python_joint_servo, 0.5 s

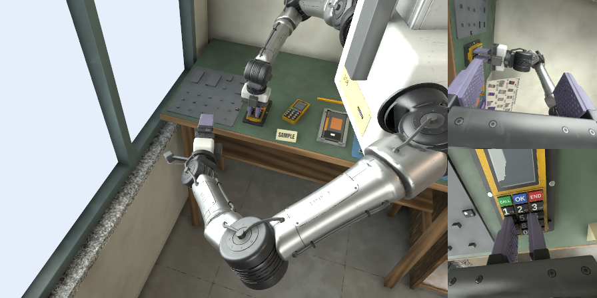R joints 18 71 -62 129 47 -72 -9, 274 -330 899, 0 0 -100, -93 36 0, 17. L joints 67 25 -105 93 20 31 132, 445 -81 1045, -12 -99 0, 0 0 100, 94. Torso joints 468. Base. Camera 433 661 1787, -3 -67 -74, -100 4 1
right.servo_j([0.322, 1.243, -1.083, 2.260, 0.826, -1.264, -0.165])
right.gripper.move(0.017)
left.servo_j([1.174, 0.444, -1.836, 1.616, 0.341, 0.548, 2.309])
left.gripper.move(0.094)
torso.move(0.468)
base.move(0.000, 0.000, 0.000)

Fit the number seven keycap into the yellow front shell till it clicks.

right.servo_j([0.319, 1.236, -1.086, 2.251, 0.820, -1.260, -0.166])
left.servo_j([1.174, 0.446, -1.836, 1.617, 0.341, 0.547, 2.309])
